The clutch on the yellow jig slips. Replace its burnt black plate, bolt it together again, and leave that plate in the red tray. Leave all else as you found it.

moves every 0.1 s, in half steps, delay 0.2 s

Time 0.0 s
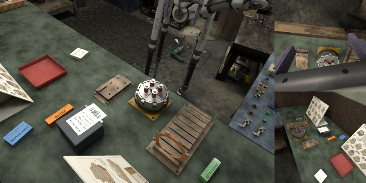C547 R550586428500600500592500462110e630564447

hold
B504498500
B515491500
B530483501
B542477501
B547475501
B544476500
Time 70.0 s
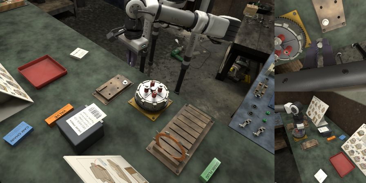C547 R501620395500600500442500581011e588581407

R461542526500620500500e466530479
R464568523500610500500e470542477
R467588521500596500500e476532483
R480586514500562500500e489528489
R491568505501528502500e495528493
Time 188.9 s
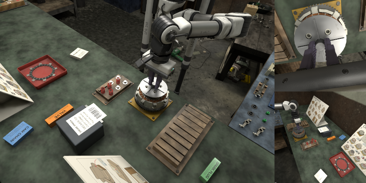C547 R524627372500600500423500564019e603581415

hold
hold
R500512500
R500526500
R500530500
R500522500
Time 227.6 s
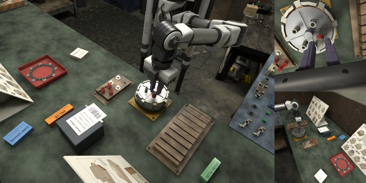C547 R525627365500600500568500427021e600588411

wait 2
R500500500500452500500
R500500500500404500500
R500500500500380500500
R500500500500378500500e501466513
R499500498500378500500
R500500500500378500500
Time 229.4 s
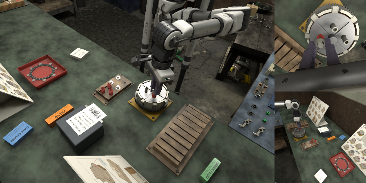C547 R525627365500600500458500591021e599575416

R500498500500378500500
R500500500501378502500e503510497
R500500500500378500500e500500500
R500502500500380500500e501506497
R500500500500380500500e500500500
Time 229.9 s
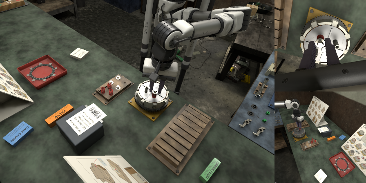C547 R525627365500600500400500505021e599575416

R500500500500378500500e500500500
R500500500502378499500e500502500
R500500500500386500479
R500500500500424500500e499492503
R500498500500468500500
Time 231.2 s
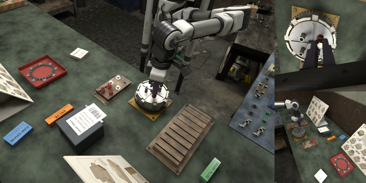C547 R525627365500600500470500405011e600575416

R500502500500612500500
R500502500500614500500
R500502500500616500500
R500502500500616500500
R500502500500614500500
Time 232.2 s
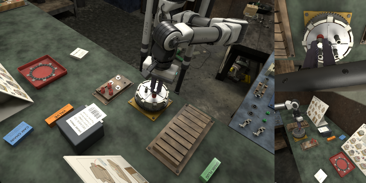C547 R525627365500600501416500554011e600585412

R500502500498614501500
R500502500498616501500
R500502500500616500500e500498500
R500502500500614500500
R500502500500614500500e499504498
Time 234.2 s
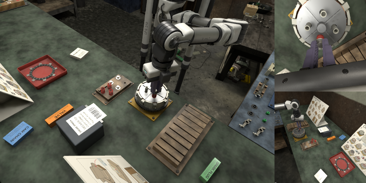C547 R525627365500600501592500539011e600586412

R502500499
R502500499500504500500
R500500500500498500500
hold
hold
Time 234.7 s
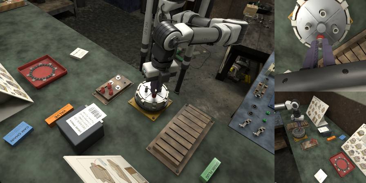C547 R525627365500600501594500534011e600586412

hold
hold
R502500499500504500500
R504500499500506500500
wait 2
R500500500500500500500
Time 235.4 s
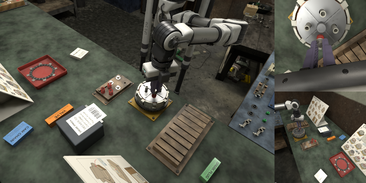C547 R525627365500600501594500534011e600586412

hold
hold
hold
R502500499500500500511
hold
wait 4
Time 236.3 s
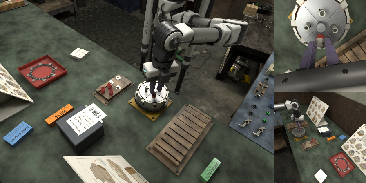C547 R525627365500600501594500534022e600586412

hold
R500492500500502500500
R498480501499500498504
R476472511499482498500
R448468527500456500500
R421476539500432500500
R405488548500418500500
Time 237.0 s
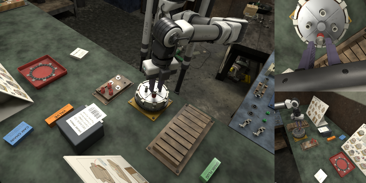C547 R524624366500600500593499537026e599584412

R398498553500412500500
R396502553500412500500
R397512551501412502500e429490476
R401524549501414502500e430504474
R419552540501428502500e442512478
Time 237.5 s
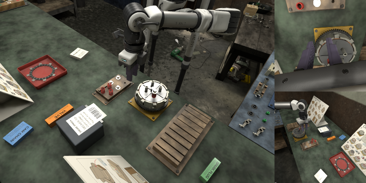C547 R500621378501600500547499588026e584573408

R439574530500446500500
R464578518500468500500
R484566508501486502500
R497538503501496502500
R500516500
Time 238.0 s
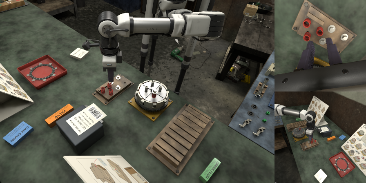C547 R481634387501600500493500600026e569576403

hold
hold
R502498499
hold
R500504500
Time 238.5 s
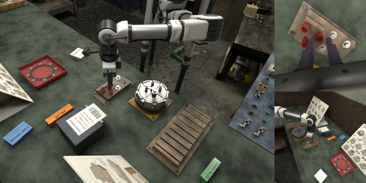C547 R481639387500600501491499600026e570579402

R500518500
R500524500500500500474
R502516499
hold
R500500500
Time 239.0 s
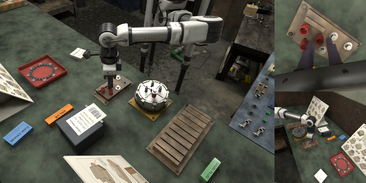C547 R481643387500600501491499600026e570580401

hold
hold
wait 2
R500472500
R502440499
R510412498e507488506
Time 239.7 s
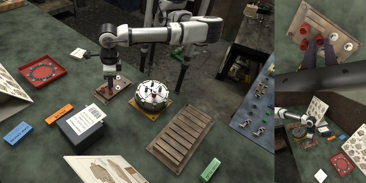C547 R481643387500600501491499600016e570580401

R525404497e516492507
R557416491e543484517
R590434484499500498500e571480528
R614462479
R622486476
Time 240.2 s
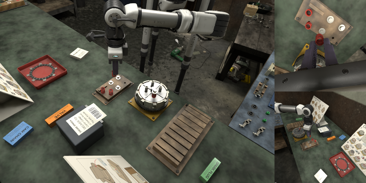C547 R489621386500600500491500600016e574576404

R624500476
R621506479e591506551
R594516483e571504545
R560524489
R528520495
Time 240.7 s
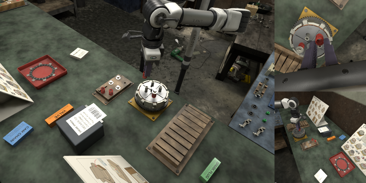C547 R520619380500600500491500600016e599577414

R510510498
hold
hold
R500500500500498500500
R502500499500490500500
R503502501498482501500
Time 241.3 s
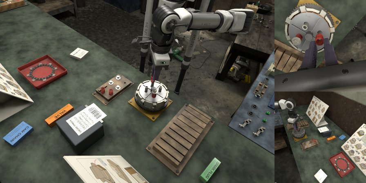C547 R525622380500600501491500600016e605578418

R503504501498486501500
R500508500500494500500
R500508500
R500508500
hold
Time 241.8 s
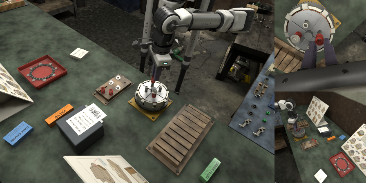C547 R526623380500600500482500598016e606578419

R500502500
hold
hold
R500512500
R500524500
R500526500
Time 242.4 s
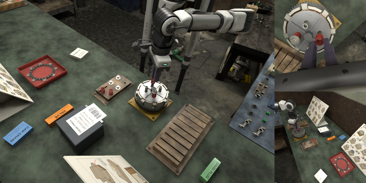C547 R526624380500600500482500598016e606578419

R500520500
R500512500
R500508500
hold
hold
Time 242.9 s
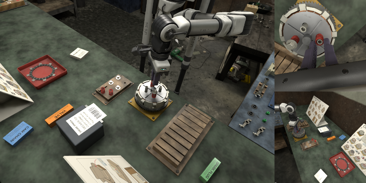C547 R526629380500600500482500598016e606580418

R500500500500506500500
R501500502500510500500
R501502502500508500500
hold
hold
R500500500500500500510
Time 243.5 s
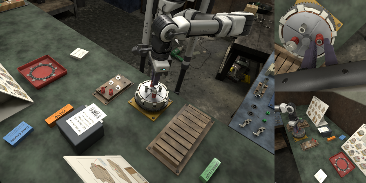C547 R526629380500600500486500599016e607581418

R500500500500500500508
hold
hold
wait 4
R500490500
R494478502500496500500
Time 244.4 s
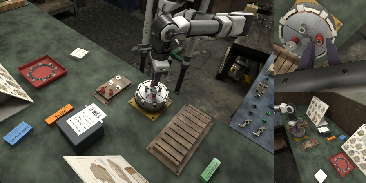C547 R526629380500600500487500599024e607581418

R474470516500476500500
R448470533500454500500
R426480546500432500500e452462482
R412492556500420500500e442478471
R407502558500414500500e435498461
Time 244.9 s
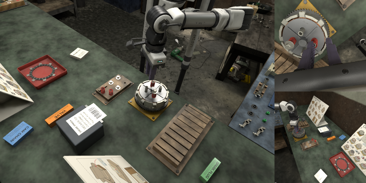C547 R519623384500600500465500594024e603576418

R408508557500412500500e434502461
R412524556501416502500e433514460
R421544550501424502500e434518463
R439568537501442502500e447544463
R458582525500460500500e464548469
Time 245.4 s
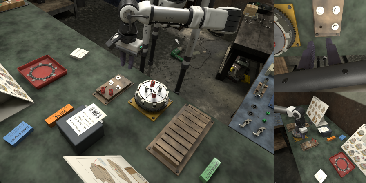C547 R496626399500600500411500545024e586574409

R478578515500478500500e481542479
R491556505500490500500e494526490
R498530501
R500510500
hold
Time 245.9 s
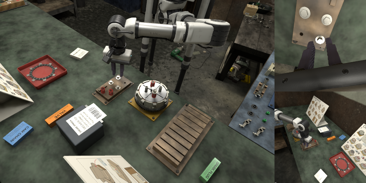C547 R488643404501600500402501520024e577583402

hold
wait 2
R502512499
R502522499500498500476
R502518499
hold
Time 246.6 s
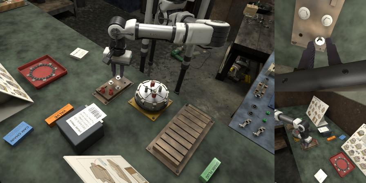C547 R488645404501600500402501520024e578584402

hold
hold
hold
R500498500
R500484500
R500464500500498500500
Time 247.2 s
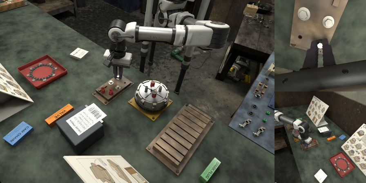C547 R488647403501600500402500520011e578585402

R505432496500492500500
R515406490500484500500
R539398474500462500500
R563410458500436500500
R587438443500412500500e571480539
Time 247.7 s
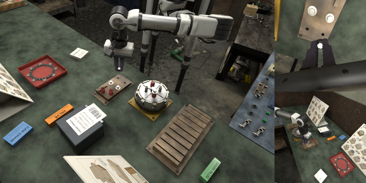C547 R490631402500600500401500511011e579579404

R601468433500398500500e578506534
R607490428500390500500e576504541
R604502430500394500500
R582512447499416498500
R556522463499442498500
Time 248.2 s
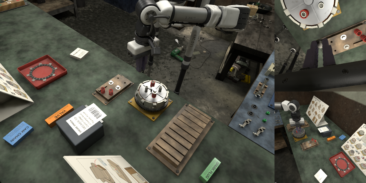C547 R514620386500600500426500433011e597574414

R529518480500470500500
hold
R500500500500498500500
R498500501
hold
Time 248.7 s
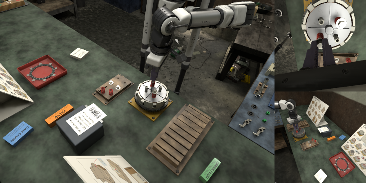C547 R525623379500600500455500411011e604573421

hold
R500502500
hold
R500506500
R500508500
R500510500
R500508500
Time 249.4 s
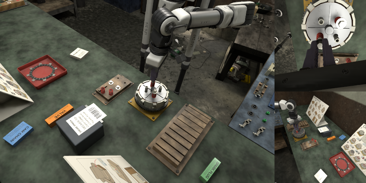C547 R525624379500600500455500411011e604573421

R500510500
R500508500
R500500500
hold
hold
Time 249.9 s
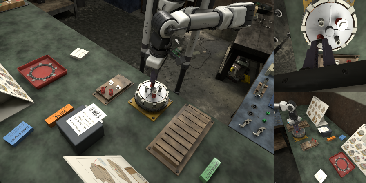C547 R525626379500600500455500411011e605573420

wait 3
R497500499500548500500
R497500499500596500500
R498500501500620500500
R500500500500620500500
R500500500500620500500
R500500500500620500500e501524491
